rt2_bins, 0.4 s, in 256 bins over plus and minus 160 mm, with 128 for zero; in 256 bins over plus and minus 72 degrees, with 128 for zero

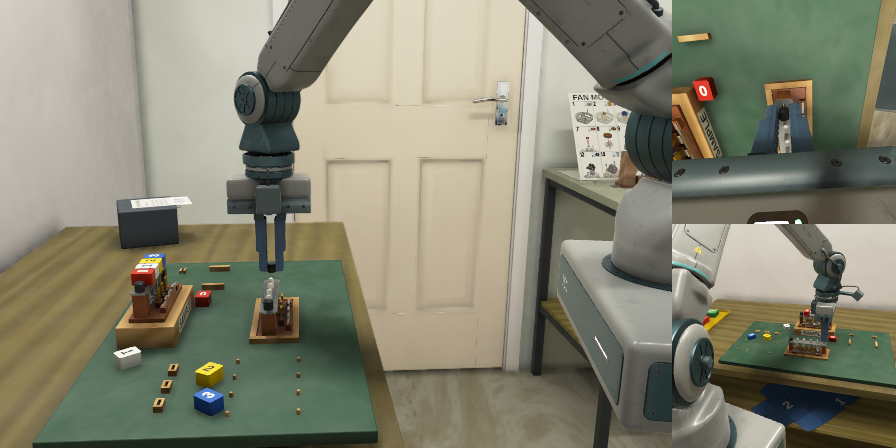R 568 -57 81, 0 1 -100, -98 -20 0, 11. Base. Camera 347 778 354, 15 -96 -25, -99 -15 0

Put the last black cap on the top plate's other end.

0 128 128 122 128 128 129 255 128 128 128
